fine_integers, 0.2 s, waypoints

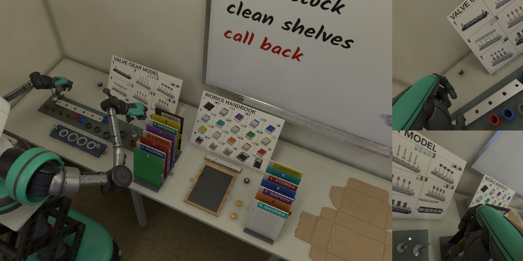R 575 -233 217, 6 -4 -100, 84 -53 7, 19, tips 17 21 106, 18 67 107, 6 43 74, -10 40 66, -22 39 59. L 558 196 181, 3 0 -100, -100 -2 -3, 18, tips 16 -23 106, 17 -69 108, 6 -43 75, -10 -40 66, -21 -39 60. Base. Camera -273 -937 1576, 54 25 -80, 46 -89 3
57546,-23250,21724,26978,14860,472,1943,1673,2099,10632,1755,6748,10718,621,4337,7385,-959,4029,6562,-2169,3946,5949,55845,19561,18079,-22234,21883,-378,1829,1647,-2270,10600,1703,-6874,10753,620,-4324,7463,-1022,-4012,6603,-2111,-3878,6001,0,0,0

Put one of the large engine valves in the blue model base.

58365,-22689,16478,27183,14321,621,1615,1711,2397,10621,1733,6653,10695,621,4336,7457,-1017,4035,6619,-2139,3947,5969,57218,24392,16160,-22226,22204,17,1739,1653,-2391,10612,1680,-6830,10749,621,-4326,7456,-1037,-4033,6644,-2076,-3877,5995,3,31,-10
